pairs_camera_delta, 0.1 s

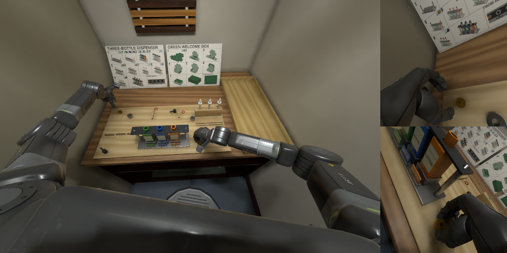R 55 91 738, 0 57 82, -60 -65 45, 20, tips 14 28 124, 24 63 126, 6 62 125, -10 40 62, -21 39 56. L -492 -149 818, 0 57 82, 44 74 -51, 42, tips 15 -18 124, 24 -75 125, 6 -75 125, -10 -40 66, -21 -39 60. Base. Camera 690, 0 -57 -82

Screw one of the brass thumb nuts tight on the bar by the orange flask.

R: position x=-4 y=-24 z=-31 rotation rx=+0.1 ry=+0.0 rz=+0.0 grip=-14 thumb thumb_x=+2 thumb_y=+10 thumb_z=-2 index index_x=-1 index_y=-7 index_z=-2 middle middle_x=+0 middle_y=-4 middle_z=-2 ring ring_x=+0 ring_y=+0 ring_z=-2 little little_x=+1 little_y=+0 little_z=-1 | L: position x=+0 y=+0 z=+0 grip=+1 thumb thumb_x=+0 thumb_y=+0 thumb_z=+0 middle middle_x=+0 middle_y=+0 middle_z=+0 ring ring_x=+0 ring_y=+0 ring_z=+0 little little_x=+0 little_y=+0 little_z=+0 | base forward=+0 left=+0 turn_left=+0.0
